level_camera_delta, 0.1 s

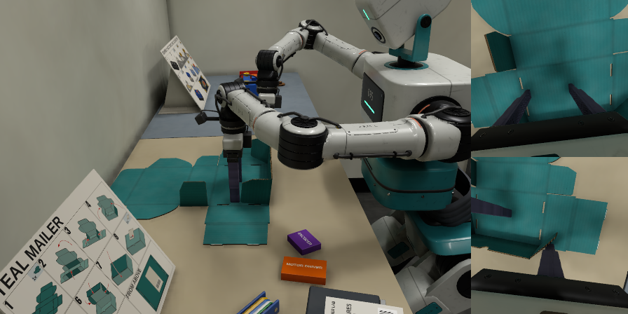R 63 511 1176, -8 98 -17, 6 17 98, 0. L -25 543 981, -1 100 0, 7 0 100, 99. Base. Camera 1358, -2 42 91, 100 5 0

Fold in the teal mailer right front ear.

R481491472500501504501 L501514498500500499501 B500500500
